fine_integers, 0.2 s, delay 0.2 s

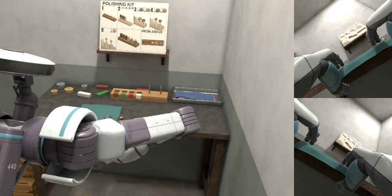R 674 -83 779, 88 7 -47, 46 3 89, 71, tips 21 17 154, 30 109 155, 6 108 154. L 658 104 778, 88 9 -47, -47 -4 -88, 72, tips 21 -17 153, 30 -109 154, 6 -109 155. Base. Camera -549 -547 1582, 89 17 -43, 20 -98 3
67428,-8341,77920,15079,16270,9884,7064,2143,1745,15355,2978,10863,15460,574,10835,15446,65813,10412,77791,-16186,14766,-8721,7195,2140,-1671,15338,3007,-10898,15448,561,-10914,15457,0,0,0

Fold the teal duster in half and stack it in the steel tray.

68246,-8495,78787,15083,16277,9882,5687,2143,1945,15355,2977,9628,15444,576,9444,15449,66602,10342,78452,-16134,14849,-8771,5346,2154,-2080,15340,3003,-9250,15449,564,-9353,15453,2,-2,-1
